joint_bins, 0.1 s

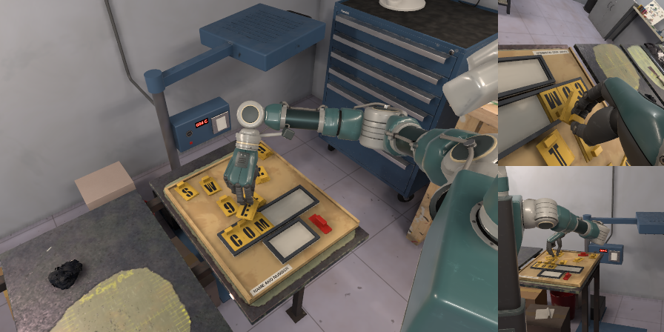R joints 49 49 -50 80 102 -87 -79, 512 -211 85, -5 2 -100, -18 98 3, 7, tips 15 33 124, 24 55 126, 7 55 125, -10 42 56, -22 42 51. Torso joints 719. Camera 172 328 808, 38 -62 -69, -87 -50 -4

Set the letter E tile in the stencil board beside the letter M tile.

135 123 119 121 127 107 95 0 128 128 128 128 128 128 128 128 128 128 128 128 128 128 128 129
